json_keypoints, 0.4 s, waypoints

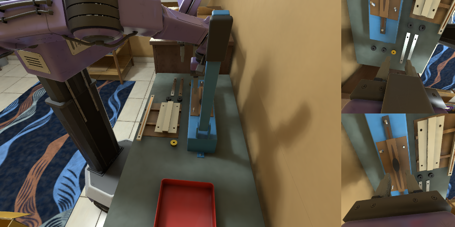R 494 105 129, 0 -1 -100, -96 -28 1, 40. L 380 270 166, 0 0 -100, -96 -30 0, 42. Base. Camera 624 -451 524, -32 67 -67, 91 40 -4
{"right": {"points": [494.1, 106.1, 248.7, 522.3, 113.8, 128.5, 464.9, 96.8, 128.9]}, "left": {"points": [379.3, 269.8, 285.9, 350.2, 260.5, 165.7, 409.4, 278.9, 166.0]}, "base": [0.0, 0.0, 0.000]}

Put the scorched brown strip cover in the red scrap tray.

{"right": {"points": [496.6, 105.4, 211.4, 525.5, 113.5, 91.5, 468.0, 96.5, 91.4]}, "left": {"points": [379.1, 269.2, 286.0, 350.0, 260.0, 165.9, 409.2, 278.4, 166.1]}}
